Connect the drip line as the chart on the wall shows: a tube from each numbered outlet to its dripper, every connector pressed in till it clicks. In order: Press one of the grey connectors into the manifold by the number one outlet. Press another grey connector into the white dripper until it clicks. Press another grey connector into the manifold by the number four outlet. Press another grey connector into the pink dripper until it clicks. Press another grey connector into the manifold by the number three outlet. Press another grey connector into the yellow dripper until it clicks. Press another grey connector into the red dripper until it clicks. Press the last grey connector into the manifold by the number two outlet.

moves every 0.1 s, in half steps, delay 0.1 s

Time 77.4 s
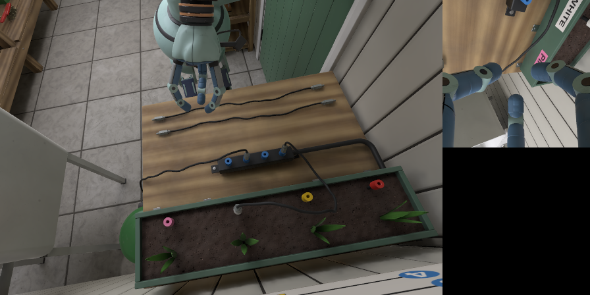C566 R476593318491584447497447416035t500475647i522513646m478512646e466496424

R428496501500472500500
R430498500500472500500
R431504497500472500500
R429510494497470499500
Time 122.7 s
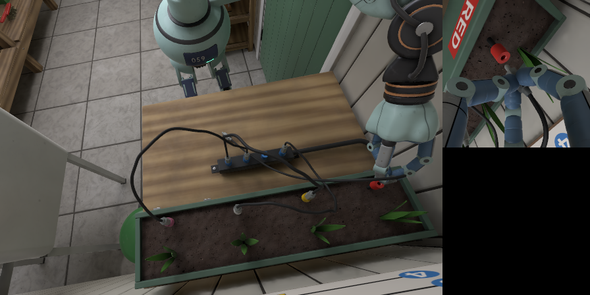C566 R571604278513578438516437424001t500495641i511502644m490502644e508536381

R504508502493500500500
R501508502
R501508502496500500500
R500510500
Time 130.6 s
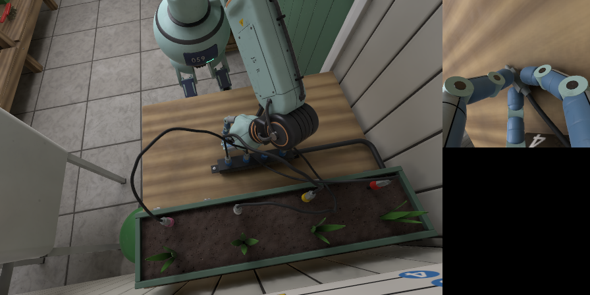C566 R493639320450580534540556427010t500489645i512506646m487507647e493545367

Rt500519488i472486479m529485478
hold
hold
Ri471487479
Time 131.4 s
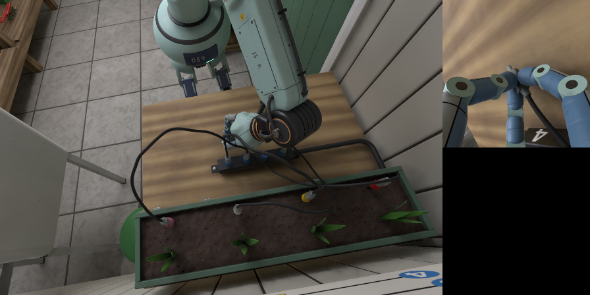C566 R493636320450580533540555427006t500492644i512504645m489505645e493544368

R514442503483482468500
R516442500478478459500
R519444496477474453500t500517489i471488478
R521450492476472452500
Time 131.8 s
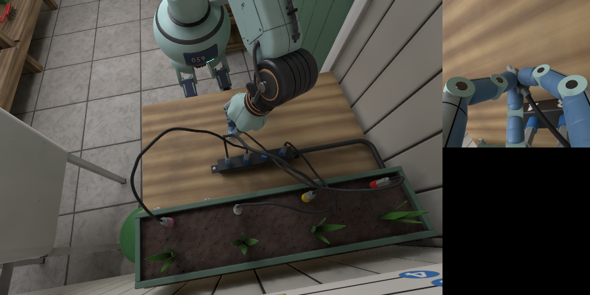C566 R497624320469594515563532429006t500492644i512504645m489505645e487526379

R522456487476472452500
R523460484476472452500
R527466479475472450500
R530474473475472450500
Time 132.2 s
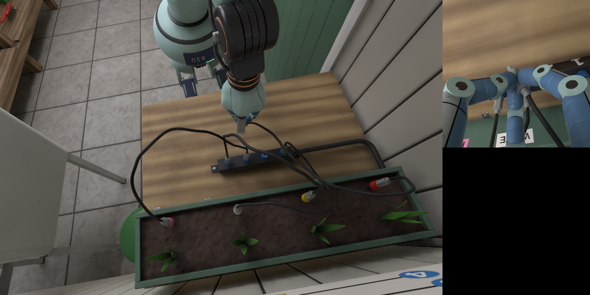C566 R504615317504600494582493443006t500492644i512504645m489505645e478512392

R532484467476474452500i470489479m529487478
R535500461476474452500
R532516456476476456500
R524534458482482466500
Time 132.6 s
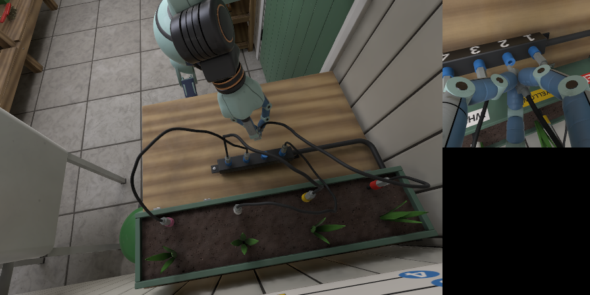C566 R512612309541589481582455464005t500492644i511505645m489505645e473509394

R517544466489488478500
R512542477
R506532487t500516490i470489478m530488477
R504516495499500498500
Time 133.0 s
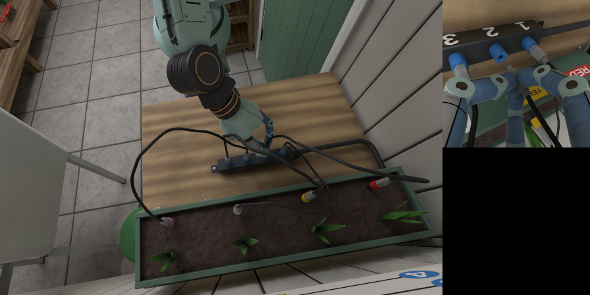C566 R515620303553582480578443473005t500492644i511505645m489505645e472516385

hold
hold
hold
hold
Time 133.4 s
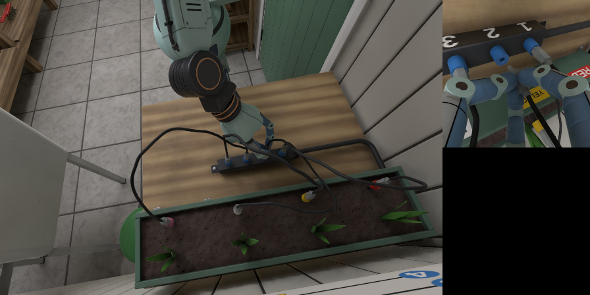C566 R516622302553582479578443473005t500492644i512505645m489506645e472517383

R498504501
R498506501499500503500
R498508501
R498506501t500515491i469489477m530488476
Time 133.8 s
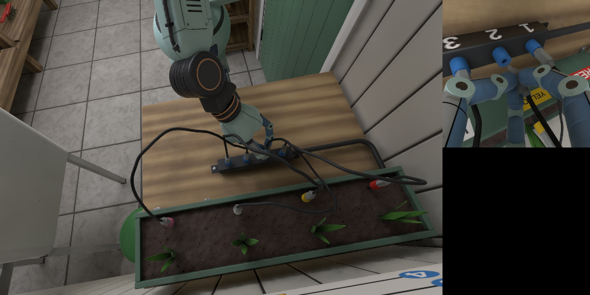C566 R515622302553582479578443474005t500492644i512505645m489506645e472517383

R497508499501500502500
R500508500
R500510500
R500510500
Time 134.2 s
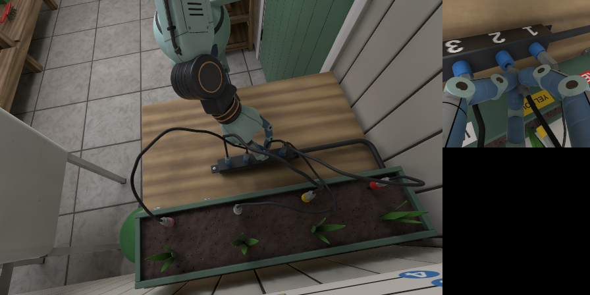C566 R515624302552583479579444473006t500492644i511505645m489505645e473518382

R500510500
R500512500
R500514500
R500516500t500514492i469490478m531487476
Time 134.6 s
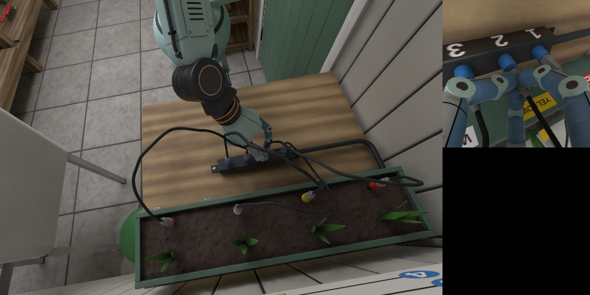C566 R515626302552583479579444474005t500493644i511505645m489506645e473519382

R500518500
R502520499
R502522499
R502520499
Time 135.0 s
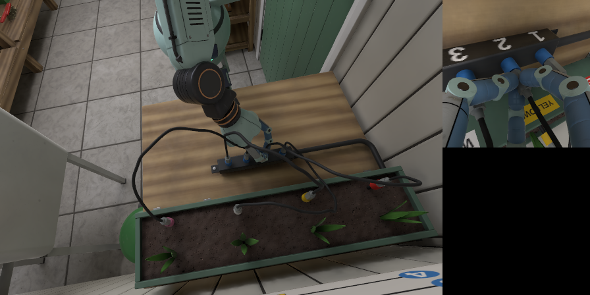C566 R515628302552583479578444474005t500494643i511506645m489507645e473520381

R502500499
Rt500515489i472483479m527483478
hold
Ri472485479
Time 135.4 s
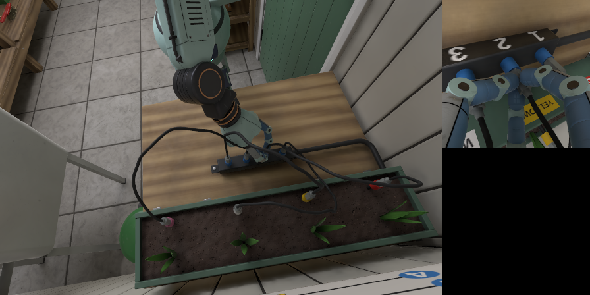C566 R515627302552583479578444473005t500494643i512506645m489506645e473519381

Rt500516489
Rm527486479
hold
R500500500
R500498500
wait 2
R500498500t500509495i484493491m515493491
R498494501t500501500i499500500m501500500
R497492502t500498500i502501500m498501500
R493486504t500496500i503502500m497502500
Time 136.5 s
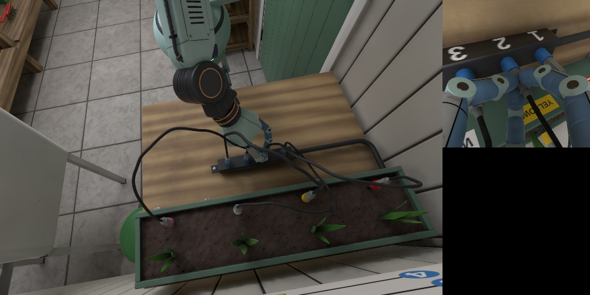C566 R515627302552583479579444473006t500493644i512505645m488506646e473519381

R485476509t500487501i508506500m491506500
R478466518t500485502i510507500m489508500
R472452531t500487502i507505501m493505501
R466440544500502500500
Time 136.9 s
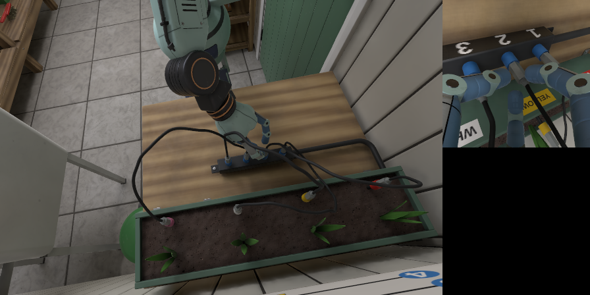C566 R512622304552583479579444473025t500482645i519510646m481510646e471516385

R460436559500510500500t500496501
R463434571500520500500
R469442572501526502500
R474450569503528501500
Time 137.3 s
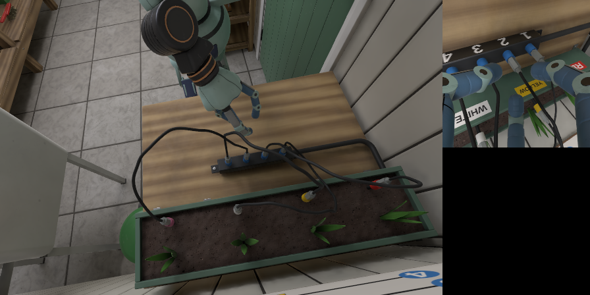C566 R504608316550582474576444468035t500475646i523512646m478513647e468504402

R481462558503522501500
R486474543501516502500
R494488522
R500496507
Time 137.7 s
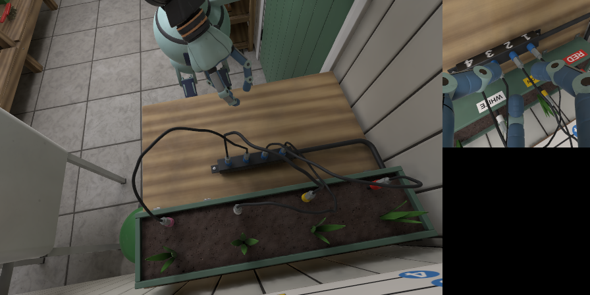C566 R499600329545583466569444455035t500474646i523512646m478513647e466497420

hold
hold
hold
hold
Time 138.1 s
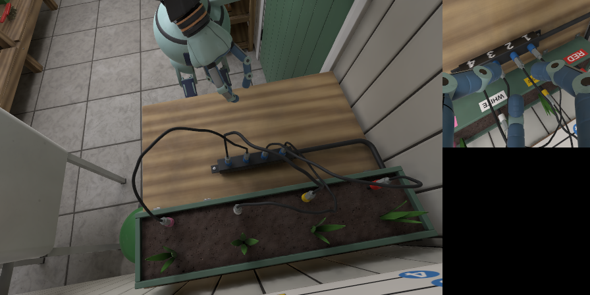C566 R499599330544583466569444454035t500474646i523512646m478513647e466497421

hold
hold
hold
hold
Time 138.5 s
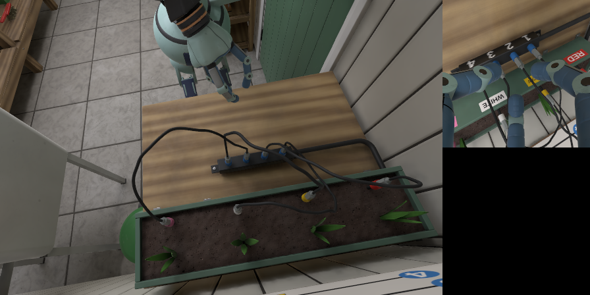C566 R499599330544583466569444454035t500474646i523512646m478513647e466497421

hold
hold
hold
hold
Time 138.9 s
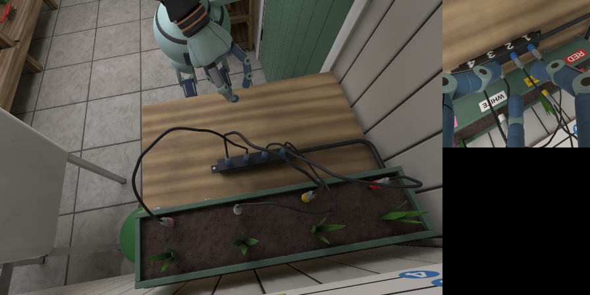C566 R499599330544583466569444454035t500474646i523512646m478513647e466497421

done
